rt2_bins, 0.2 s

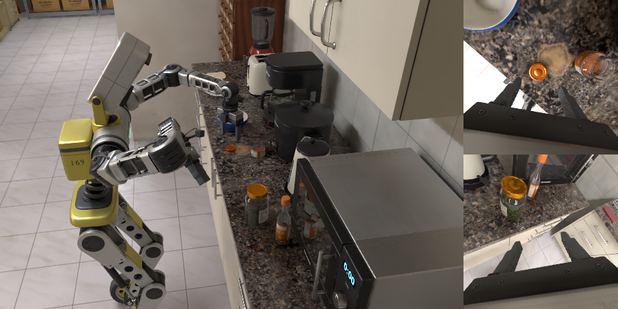R 353 -237 176, 46 -58 -67, -29 -81 51, 78. L 518 190 83, 1 -3 -100, 59 -81 3, 74. Camera 252 -1388 1042, 14 82 -55, 99 -17 0

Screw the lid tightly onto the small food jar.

0 129 166 121 135 121 136 65 129 132 124 131 131 139 82
